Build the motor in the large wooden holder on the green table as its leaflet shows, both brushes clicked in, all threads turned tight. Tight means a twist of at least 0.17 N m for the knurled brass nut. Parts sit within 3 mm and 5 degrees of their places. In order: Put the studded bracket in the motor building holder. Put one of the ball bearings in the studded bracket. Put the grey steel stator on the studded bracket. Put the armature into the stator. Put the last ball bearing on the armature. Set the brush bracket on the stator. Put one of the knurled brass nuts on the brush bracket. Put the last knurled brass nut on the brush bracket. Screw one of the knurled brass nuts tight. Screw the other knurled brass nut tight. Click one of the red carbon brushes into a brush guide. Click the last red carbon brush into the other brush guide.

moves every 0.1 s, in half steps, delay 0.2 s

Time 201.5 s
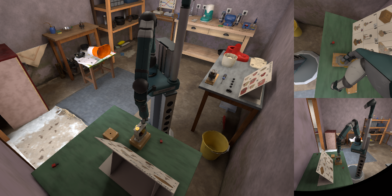C541 R493665403475580554533560427075t515502624i524592625m506592626e500554466

R490500480500380500500
R494500479500380500500
R500500477500380500500
R504500478500380500500
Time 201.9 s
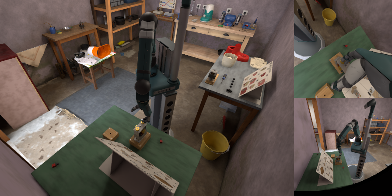C541 R488665399442580516577560478075t515502624i524592625m506592626e501554465

R509500481500380500500
R512500482500382500500
R515504488500384500500
R518506489500390500500
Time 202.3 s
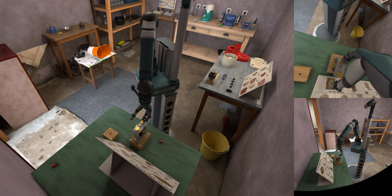C541 R489665392450580466566560545075t515502624i524592625m506592626e502554466

R513504494500430500500
R506502498500472500500
hold
hold
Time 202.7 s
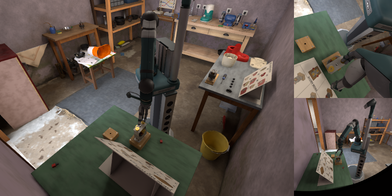C541 R494666389486580441519560578075t515502624i524592625m506592626e502553467

R498510501
R497520503500510500500
R491516505500548500500
R483512507500590500500i500503500
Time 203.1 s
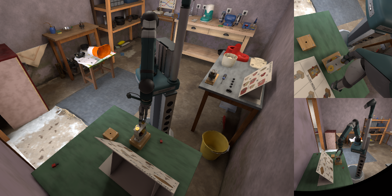C541 R494666389486580441518560578075t515502624i524592625m506592626e502553467

R482510509500614500500
R483510513498620501500i501506500m500503500
R486510516498622501500i501508500m500504500
R488510518498622501500
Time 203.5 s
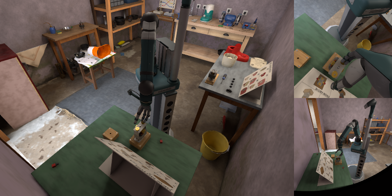C541 R491667391458580457555560558071t515502624i523587625m506589625e502554465

R493510521500622500500i501510499m500505501
R498510521500622500500i501511499
R502510522500620500500i502511499
R508510521500620500500i502512499m500505501
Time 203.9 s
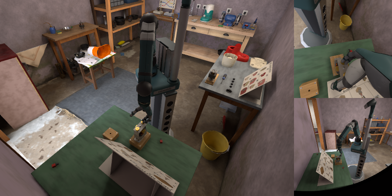C541 R489667398441580511579560486072t515502624i523587626m506590625e501555463

R513512517500622500500i502512498
R516512514500622500500i502513498
R520512511502620499500i502514498m500505501
R521510507502618499500i502515498
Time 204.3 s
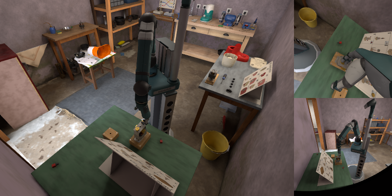C541 R491667402464580548548560435072t515502624i523588626m506591625e500555464

R521510501504618499500m500506501
R522512496504618499500i502516497
R520512490504618499500
R518512489504616499500i502517497
